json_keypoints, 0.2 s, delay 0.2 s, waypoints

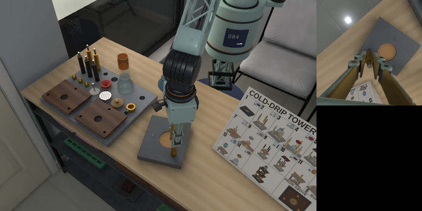R 906 -315 964, 0 0 -100, -97 -24 0, 20. Base. Camera 1480 -336 1774, -67 -5 -74, -8 100 1
{"arm": {"points": [906.1, -314.5, 1084.2, 925.9, -309.8, 964.3, 886.6, -319.4, 964.2]}, "base": [0.0, 0.0, 0.000]}

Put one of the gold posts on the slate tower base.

{"arm": {"points": [906.1, -314.6, 1080.3, 915.1, -319.2, 960.3, 897.1, -310.6, 960.3]}, "base": [0.3, 0.3, 0.000]}
